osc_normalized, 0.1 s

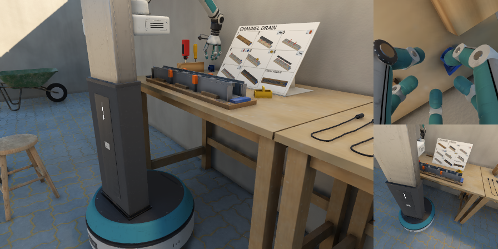R 740 143 957, -2 19 -98, 99 -12 -4, 50, tips 0 -35 146, 29 -9 147, 19 26 147, -19 26 147, -31 -10 146. Base. Camera -621 -1051 1100, 64 69 -34, 73 -69 -1

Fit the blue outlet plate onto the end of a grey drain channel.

[0.050, 0.042, -0.008, 0.005, -0.010, 0.064, 0.36, 0.000, 0.000, 0.000, 0.000, 0.000, 0.000, 0.000, 0.000, 0.000, 0.000, 0.000, 0.000, 0.000, 0.000, 0.000, 0.000, 0.000, 0.000]
